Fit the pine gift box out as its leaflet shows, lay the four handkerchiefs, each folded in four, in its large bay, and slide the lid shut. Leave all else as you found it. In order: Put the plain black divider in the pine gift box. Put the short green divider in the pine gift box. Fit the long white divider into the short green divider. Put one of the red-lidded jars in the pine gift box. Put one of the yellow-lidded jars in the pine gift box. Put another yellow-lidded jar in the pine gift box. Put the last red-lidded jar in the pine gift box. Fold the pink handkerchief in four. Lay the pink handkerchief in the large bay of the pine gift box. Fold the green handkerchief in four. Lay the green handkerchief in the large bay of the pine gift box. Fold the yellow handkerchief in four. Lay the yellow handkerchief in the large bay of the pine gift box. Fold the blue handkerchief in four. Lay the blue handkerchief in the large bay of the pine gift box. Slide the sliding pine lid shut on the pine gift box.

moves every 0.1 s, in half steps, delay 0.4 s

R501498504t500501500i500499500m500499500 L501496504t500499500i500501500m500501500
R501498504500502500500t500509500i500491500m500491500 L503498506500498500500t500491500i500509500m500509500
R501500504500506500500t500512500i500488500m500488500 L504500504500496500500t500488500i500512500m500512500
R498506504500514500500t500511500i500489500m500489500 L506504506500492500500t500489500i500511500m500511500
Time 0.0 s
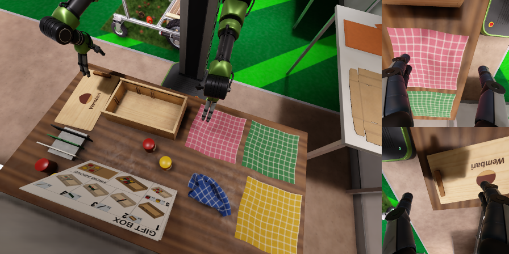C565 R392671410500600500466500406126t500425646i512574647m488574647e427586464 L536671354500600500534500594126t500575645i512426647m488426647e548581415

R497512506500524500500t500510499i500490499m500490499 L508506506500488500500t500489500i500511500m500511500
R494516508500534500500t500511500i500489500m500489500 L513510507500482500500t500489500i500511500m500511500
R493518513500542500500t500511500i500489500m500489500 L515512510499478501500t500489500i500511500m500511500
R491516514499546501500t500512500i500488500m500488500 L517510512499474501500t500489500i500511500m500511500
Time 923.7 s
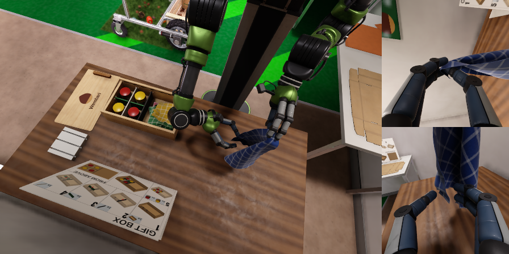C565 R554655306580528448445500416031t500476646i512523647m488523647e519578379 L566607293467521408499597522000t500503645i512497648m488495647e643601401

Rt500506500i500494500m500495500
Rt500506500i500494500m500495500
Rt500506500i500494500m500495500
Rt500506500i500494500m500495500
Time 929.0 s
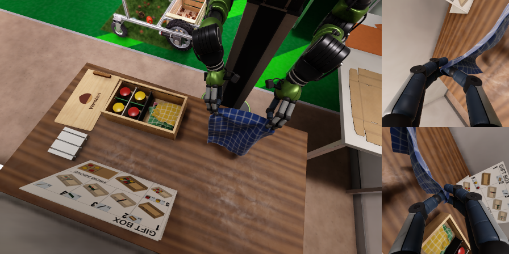C565 R532636328503567426439442445000t500497646i512506648m488503646e540601443 L576625309470563428493574567000t500502645i512497648m488495647e645601403

R496484510502508514500 L502512514
R498488507501506510500 L503508511506498500500
hold
R500496503
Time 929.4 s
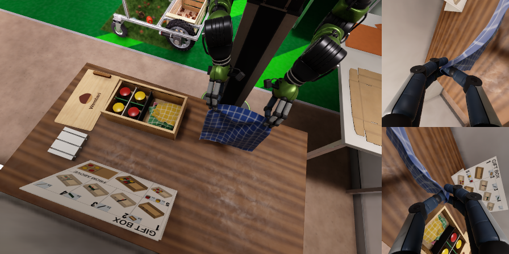C565 R531632331489569429444436447000t500497646i512506648m488503646e540601444 L576628313471567432492569571000t500502645i512497648m488495647e646601404

hold
hold
hold
hold
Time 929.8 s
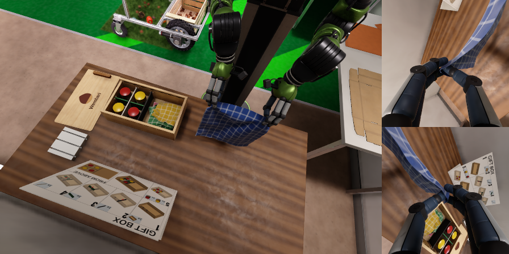C565 R530630332481569430446433449000t500497646i512506648m488503646e540601445 L577630315471569434491567574000t500502645i512497648m488495647e646601404

R501500501
hold
hold
R501500501
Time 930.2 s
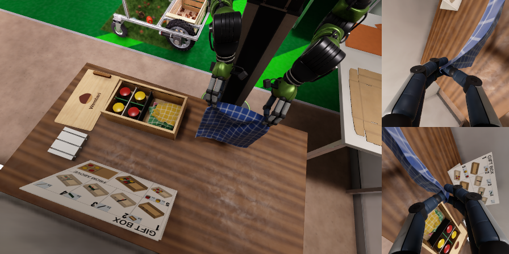C565 R530630332481569430446433449000t500497646i512506648m488503646e540601445 L577630315471570434491567574000t500502645i512497648m488495647e646601404

hold
hold
hold
hold
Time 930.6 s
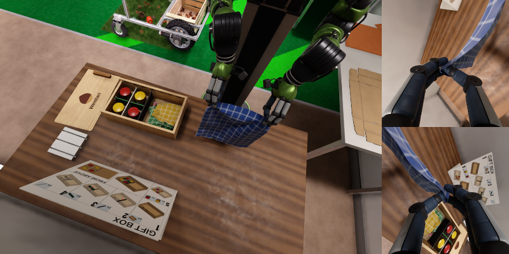C565 R530630332481569430446433449000t500497646i512506648m488503646e540601445 L577630315471570434491567574000t500502645i512497648m488495647e646601404

hold
hold
hold
hold
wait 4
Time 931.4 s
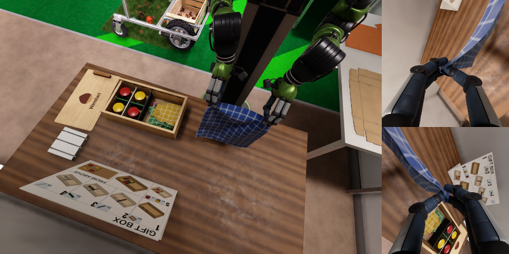C565 R530630332481569430446433449000t500497646i512506648m488503646e540601445 L577630315471570434491567574000t500502645i512497648m488495647e646601404

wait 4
R501500504 L501502504
R501504507501500501500 L503504506
R501510513 L505510511499502499500
R502516520503498503500 L508514517500502497500
R502520526 L511520523500502497500
R504524530501498504500 L512522527500502497500
R505526531503500506500 L513526529499502496500
R503528533 L515526530499502496500
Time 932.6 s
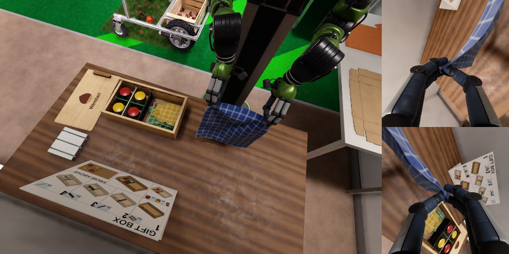C565 R530631333480569431447433448000t500497646i512506648m488503646e540601445 L577631316471570434492567574000t500502645i512497648m488495647e646601405

R505528531504500504500 L515528527500502494500
R504528527504498504500 L514528526
R504528521506498503500 L509526519503500494500
R501526513506498500500 L505526511504500496500
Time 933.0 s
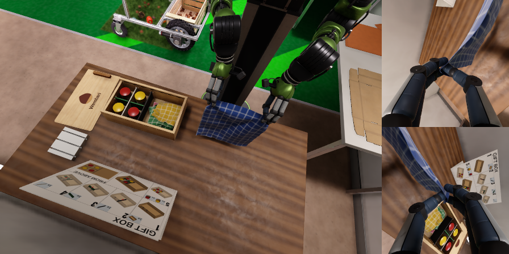C565 R531636337479570432449433447000t500497646i512506648m488503646e540601450 L579635320472570434494567574000t500502645i512497648m488495647e649601408

R500526506509500497500 L503524503507500496500
R497524497509500497500 L499524496509500497500
R495520489507500499500 L497520489509500497500
R493516481506500497500 L495516483
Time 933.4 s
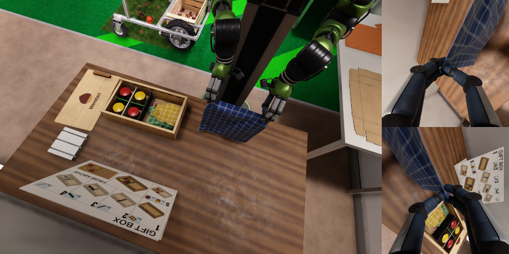C565 R531640341478571433450433445000t500497646i512506648m488503646e540600454 L581640323474571435497567574000t500502645i512497648m488495647e652600411

R492512480504500499500 L492512477504500499500
R492510477504500499500 L492510477
R492508477 L491508476504500499500
R491508476504500499500 L492508474
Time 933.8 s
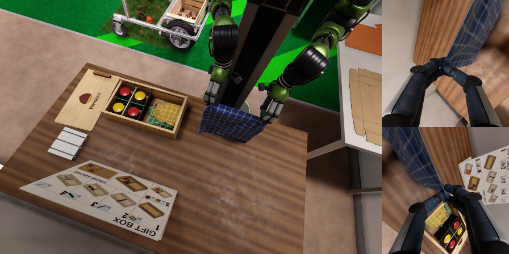C565 R531644340479574436450436442000t500497646i512506648m488503646e540600452 L581644322475574438498563577000t500502645i512497648m488495647e651601409

R489508474 L492508474504500499500
R491510473 L491510473
R489510471503500500500 L491510473503500497500
R489512471 L489512471
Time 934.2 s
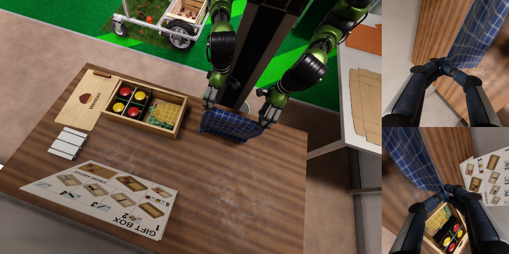C565 R529646336480576438449438440000t500497646i512506648m488503646e540601446 L579646318475576440498562579000t500502645i512497648m488495647e647601406

R489512471504500499500 L489512471504500499500
R489512471 L489512469
R489512471 L491512470
R489514471503502500500 L491514470503500500500
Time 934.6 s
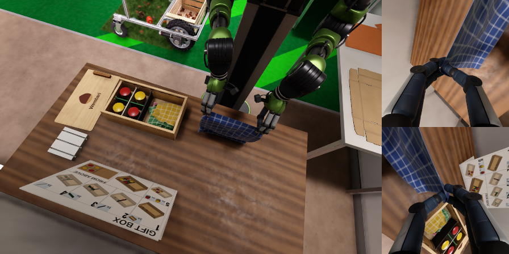C565 R528648331480577439449439439000t500497646i512506648m488503646e539601441 L578648313476577441499561580000t500502645i512497648m488495647e644601401

R491518470504500499500 L489518471503500497500
R489522469 L488522470503500497500
R489526469504500499500 L489524469503500497500
R488526470 L489526469504500499500
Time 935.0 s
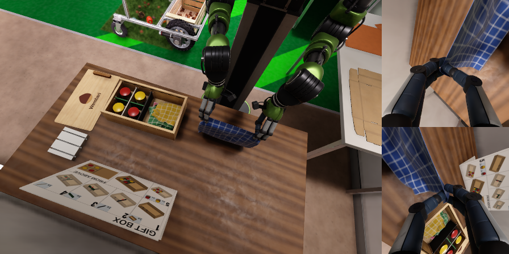C565 R526651326481578441448441438000t500497646i512506648m488503646e539601435 L576650308476578442499559581000t500502645i512497648m488495647e640601396

R489528471 L491526470
R489526471503500500500 L489528471503500500500
R489528471504500499500 L491528470503500500500
R488526470 L491528470504500499500
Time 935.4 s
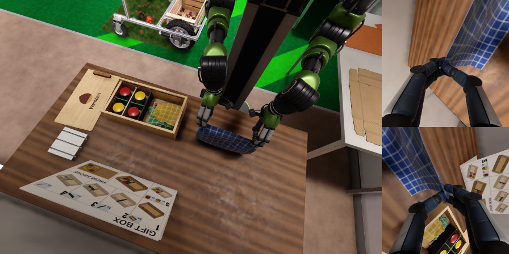C565 R524655321481580443448443437000t500497646i512506648m488503646e538601428 L574654303478580444500558582000t500502645i512497648m488495647e636601391

R488528470504500499500 L489526469
R489526469 L488526470504500499500
R489526469504500499500 L488526470
R489526471 L491526470504500499500
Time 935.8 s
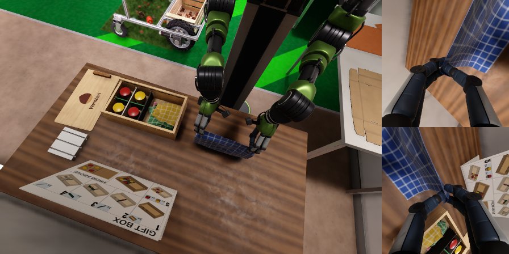C565 R522660316482581444447444436000t500497646i512506648m488503646e536600422 L572659298478581446500556583000t500502645i512497648m488495647e633600386

R488526470504500499500 L491526470
R489526471 L489526469504500499500
R489526469504500499500 L489526469
R489526469 L489526469504500499500
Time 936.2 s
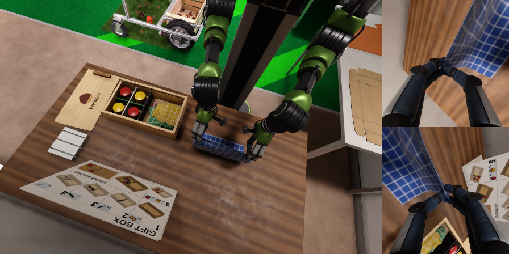C565 R520664310482582446447446435000t500497646i512506648m488503646e535599415 L570664292478582447500554584000t500502645i512497648m488495647e629598380

R489526469504500499500 L489526469503500497500
R488524470 L488524470504500499500
R488520470504500499500 L488522470504500499500
R488518470 L489516471504500499500
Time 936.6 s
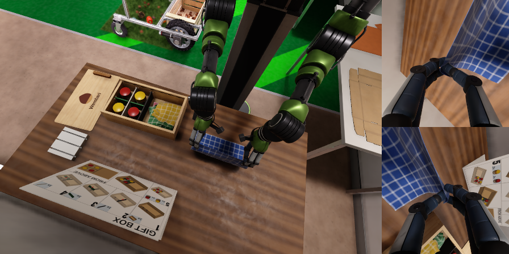C565 R518669305483584448447448433000t500497646i512506648m488503646e534596407 L568669287479583449501552585000t500502645i512497648m488495647e625596373

R489514469 L489512471
R491512470501500499500 L491510470503500497500
R491508470504500499500 L489510469
R489508471 L491508470504500499500
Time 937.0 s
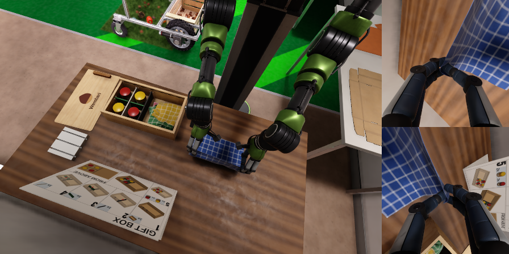C565 R516674299483585450446450432000t500497646i512506648m488503646e532593398 L566673281480585451501550586000t500502645i512497648m488495647e621592365

R489506471 L491508473
R492506477501500499500 L492506477
R493502484501500499500 L495504483
R496500490 L496500490
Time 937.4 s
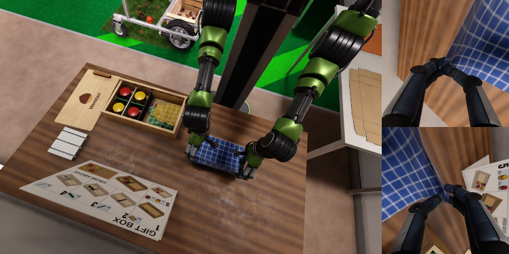C565 R514676294484586451446451432000t500497646i512506648m488503646e530588390 L564675276481586452502549587000t500502645i512497648m488495647e617587357

L500498497501500499500
hold
hold
hold
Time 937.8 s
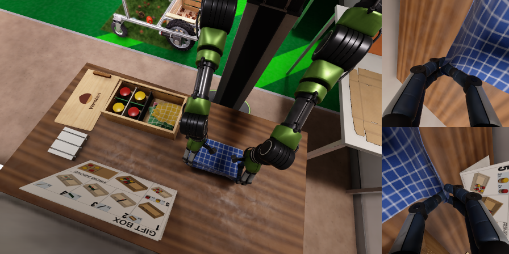C565 R513677290485586452446452431000t500497646i512506648m488503646e528582381 L562677272481586453502548588000t500502645i512497648m488495647e612581350

hold
hold
hold
hold
R501496504 L501494504
